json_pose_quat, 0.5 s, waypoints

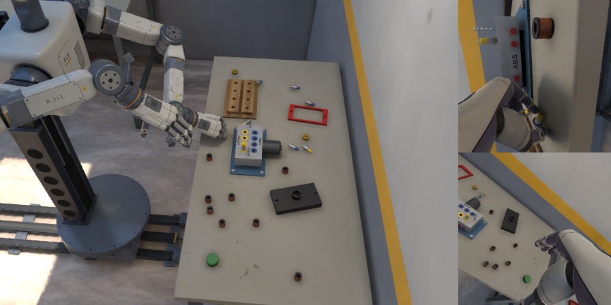R 487 -320 372, 0 0 -100, 100 0 0, 96, tips 15 -12 123, 21 106 124, 4 106 125, -13 107 122, -28 104 102. L 586 38 12, 35 65 -67, -89 46 -1, 12, tips 14 -28 124, 15 -66 125, 7 -43 74, -10 -40 65, -22 -39 59. Base. Camera 704 -996 1144, -5 63 -77, 100 8 0
{"right": {"position": [0.487, -0.320, 0.372], "rotation": [0.000, -0.707, -0.707, 0.000], "gripper": 0.096, "thumb": [0.015, -0.012, 0.123], "index": [0.021, 0.106, 0.124], "middle": [0.004, 0.106, 0.125], "ring": [-0.013, 0.107, 0.122], "little": [-0.028, 0.104, 0.102]}, "left": {"position": [0.586, 0.038, 0.012], "rotation": [0.347, -0.475, 0.781, 0.207], "gripper": 0.012, "thumb": [0.014, -0.028, 0.124], "index": [0.015, -0.066, 0.125], "middle": [0.007, -0.043, 0.074], "ring": [-0.010, -0.040, 0.065], "little": [-0.022, -0.039, 0.059]}, "base": [0.000, 0.000, 0.000]}

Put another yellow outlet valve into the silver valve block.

{"right": {"position": [0.488, -0.320, 0.372]}, "left": {"position": [0.585, 0.035, 0.009], "rotation": [0.402, -0.454, 0.758, 0.242], "gripper": 0.011, "thumb": [0.015, -0.028, 0.125], "middle": [0.006, -0.044, 0.073], "little": [-0.021, -0.040, 0.059]}}
